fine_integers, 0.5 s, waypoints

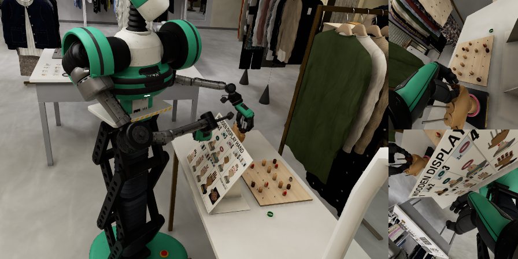R 99 292 260, -88 46 -12, 23 18 -96, 28, tips 15 25 124, 21 69 125, 4 68 125, -12 69 122, -28 71 109. L 170 554 183, 6 2 -100, -98 -18 -6, 12, tips 15 -32 124, 24 -58 125, 6 -58 125, -10 -42 57, -21 -41 52. Base. Camera 909 -697 937, -57 67 -48, 72 69 10
9903,29151,25999,-13469,-10827,6098,2799,1500,2533,12429,2096,6854,12543,406,6810,12495,-1245,6862,12174,-2760,7089,10925,17033,55371,18315,-23752,19778,-510,1181,1501,-3152,12388,2386,-5827,12451,640,-5838,12522,-1000,-4212,5746,-2148,-4145,5187,0,0,0

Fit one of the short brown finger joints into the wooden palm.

9908,29145,25963,-13471,-10824,6102,2825,1505,2508,12433,2094,6859,12542,407,6826,12531,-1247,6857,12176,-2755,7128,10924,17033,55371,18289,-23758,19777,-510,1753,1510,-2884,12426,2378,-6144,12457,649,-6085,12551,-1012,-4231,5760,-2181,-4163,5215,3,0,1
